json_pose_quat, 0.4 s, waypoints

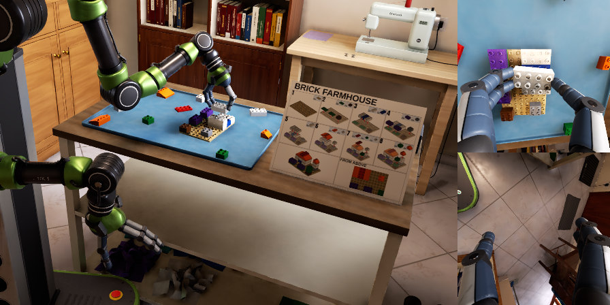R 308 -226 1, 52 -2 -86, 86 -3 52, 126, tips 0 -75 146, 12 74 147, -12 74 147. L 466 526 90, 11 11 -99, 87 -50 4, 57, tips 0 36 144, 12 -38 147, -12 -38 146. Base. Camera 540 -1130 817, -2 87 -49, 100 6 7
{"right": {"position": [0.308, -0.226, 0.001], "rotation": [0.193, 0.692, 0.671, 0.186], "gripper": 0.126, "thumb": [0.000, -0.075, 0.146], "index": [0.012, 0.074, 0.147], "middle": [-0.012, 0.074, 0.147]}, "left": {"position": [0.466, 0.526, 0.090], "rotation": [0.021, -0.863, -0.500, -0.073], "gripper": 0.057, "thumb": [0.000, 0.036, 0.144], "index": [0.012, -0.038, 0.147], "middle": [-0.012, -0.038, 0.146]}, "base": [0.000, 0.000, 0.000]}

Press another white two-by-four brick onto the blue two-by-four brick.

{"right": {"position": [0.307, -0.226, 0.001]}, "left": {"position": [0.475, 0.522, 0.084], "rotation": [0.008, -0.843, -0.538, 0.002], "gripper": 0.042, "thumb": [0.000, 0.006, 0.135], "index": [0.012, -0.010, 0.140], "middle": [-0.012, -0.012, 0.140]}}
